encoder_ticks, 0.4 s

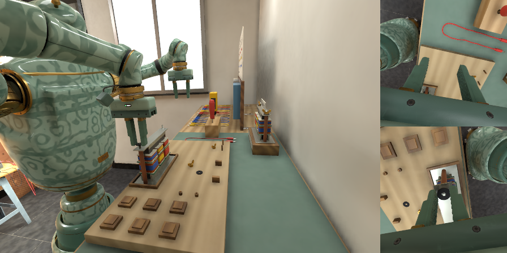R joints 124 36 -108 121 134 -92 17, 402 -128 169, 0 0 -100, -100 -1 0, 21. L joints 120 63 -91 117 150 -125 10, 419 289 238, 1 -1 -100, 100 1 1, 48. Torso joints 296. Base. Camera 665 -562 348, -24 93 -29, 97 23 -7
3463,2454,814,3420,3571,996,2241,21,3409,2763,1008,3375,3754,628,2157,48,296,0,0,2048

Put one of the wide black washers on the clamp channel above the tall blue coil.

3452,2454,810,3424,3554,1003,2243,16,3409,2763,1008,3375,3754,628,2157,48,296,0,0,2048
